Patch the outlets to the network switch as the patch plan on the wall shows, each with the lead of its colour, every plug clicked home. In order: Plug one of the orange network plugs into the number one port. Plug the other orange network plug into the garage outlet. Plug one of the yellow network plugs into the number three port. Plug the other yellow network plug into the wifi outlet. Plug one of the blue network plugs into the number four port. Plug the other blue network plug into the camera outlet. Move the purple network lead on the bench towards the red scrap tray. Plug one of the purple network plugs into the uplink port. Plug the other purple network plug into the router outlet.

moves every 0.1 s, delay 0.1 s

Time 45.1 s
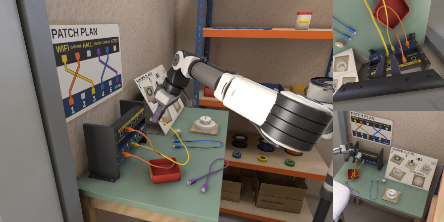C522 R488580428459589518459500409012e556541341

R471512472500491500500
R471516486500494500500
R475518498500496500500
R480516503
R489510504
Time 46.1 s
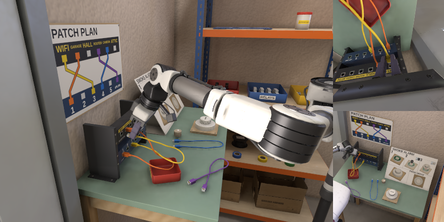C522 R471589416456589512473500404012e554546341

R492499503
R490499503
R491500503500500501500e496498505
R493500502
R495500502
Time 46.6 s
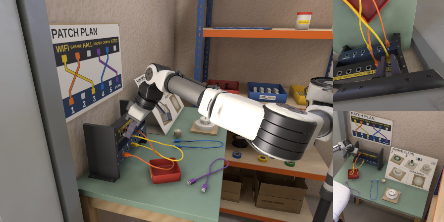C522 R467588417456589513473500404012e552546344

R495500501
R494500501
R493500502
R492500503
R491500503
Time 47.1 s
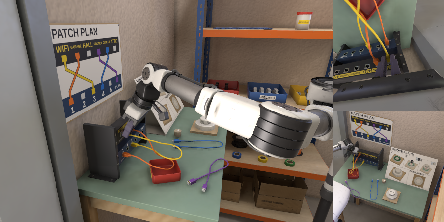C522 R465588418457589512473500404012e550546345

R490500503
hold
R493500502500500502500
hold
hold
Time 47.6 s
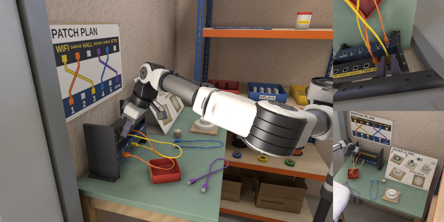C522 R464588418458590511474500404012e549546346

R495501501
R497501501
R499500500
R501500500
R502500500
hold
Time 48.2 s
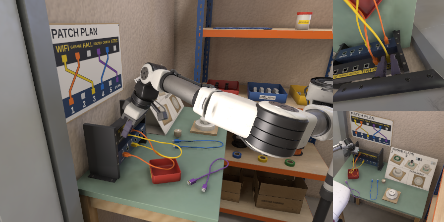C522 R464588418456589512474500404012e550546345

hold
R502500499500500499511
hold
hold
hold
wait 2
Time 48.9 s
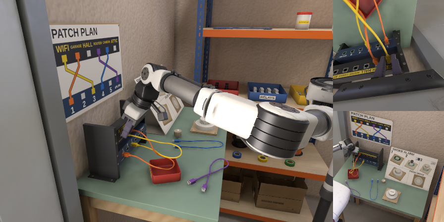C522 R464588418456589512474500404023e550546345

R500498500
R505489499e504492498
R512478499500499500500e508485496
R521472505500498500500e509481497
R529475515500496500500e507479501
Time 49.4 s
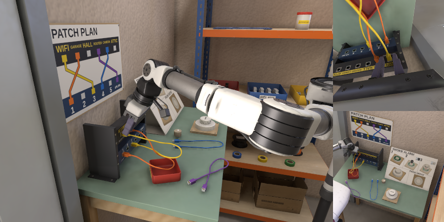C522 R467584418456589512474500403023e552543345

R535484529500495500500
R540495539500494500500
R541507544500493499500e490487519
R540517543500493499500e484499521
R537528540500493499500e478513523
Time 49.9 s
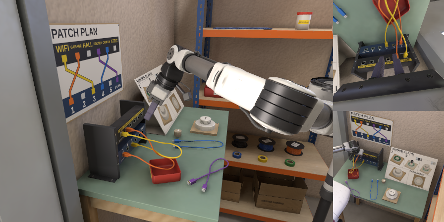C522 R486579435455589507485500401023e549535351

R534535538500493500500e477515525
R531541534500493500500e479511528
R530544532500493500500e480510529
R528547530500493499500e480514531
R526545528500493499500e481515533
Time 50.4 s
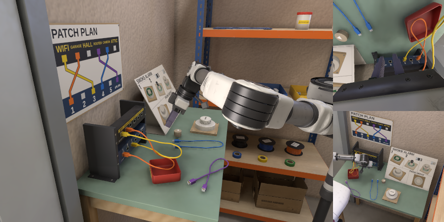C522 R502598453454589501497500400023e538542365

R522539523500494499500e484515529
R518529518501496500500e489511523
R510516510e494507513
Re498504504
hold
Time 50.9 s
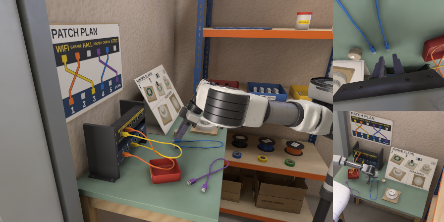C522 R511613462455589498504500400023e533546375

hold
hold
R500511500
R500521499
R500528499499499501500
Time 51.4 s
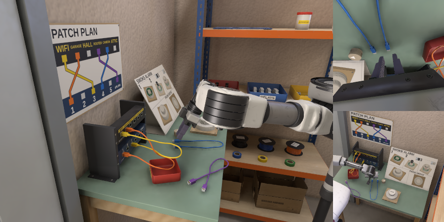C522 R511616462455589498504500400023e533549375

R500526500
R500520500e498507503
R500513500
R500506500
R500503500
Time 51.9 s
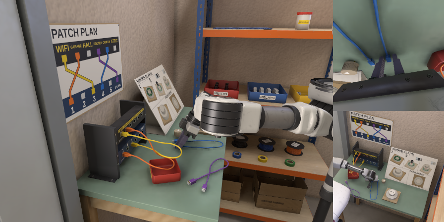C522 R510626462454589497505499400023e532553377

hold
hold
R500503500500500499477
hold
hold
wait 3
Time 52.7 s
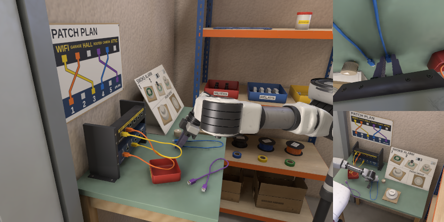C522 R510626462454589497505500400013e532553377

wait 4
R497488502
R491475505500498500500
R473475512500494500500e498489513
R458486517500492500500e495495521
R453489504500498500500e499496504
